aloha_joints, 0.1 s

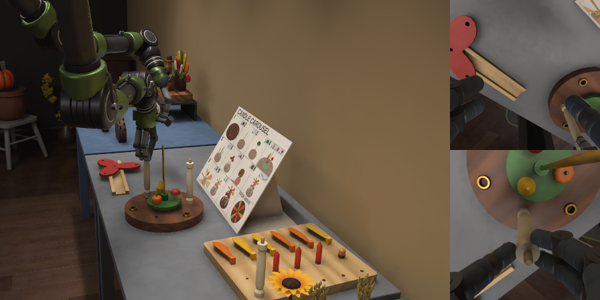R joints -33 8 84 -7 -55 -167, 504 48 173, -3 0 -100, -92 -39 3, 12, tips 0 -15 145, 12 13 146, -12 15 146. L joints 4 39 48 41 -95 92, 665 191 249, -13 -3 -99, 5 -100 3, 75, tips 0 47 145, 12 -46 147, -12 -45 147. Torso joints 826. Base. Camera -458 -1070 685, 72 61 -32, 65 -76 3
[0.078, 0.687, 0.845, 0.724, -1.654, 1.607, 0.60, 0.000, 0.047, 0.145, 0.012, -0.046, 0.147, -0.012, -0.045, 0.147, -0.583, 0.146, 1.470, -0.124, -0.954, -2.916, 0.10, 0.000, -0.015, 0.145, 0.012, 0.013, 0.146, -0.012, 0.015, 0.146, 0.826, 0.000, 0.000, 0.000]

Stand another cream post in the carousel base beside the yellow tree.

[0.078, 0.686, 0.846, 0.724, -1.655, 1.607, 0.60, 0.000, 0.047, 0.145, 0.012, -0.046, 0.147, -0.012, -0.045, 0.147, -0.583, 0.144, 1.462, -0.125, -0.944, -2.914, 0.00, 0.000, -0.006, 0.142, 0.012, 0.007, 0.143, -0.012, 0.006, 0.143, 0.826, 0.000, 0.000, 0.000]
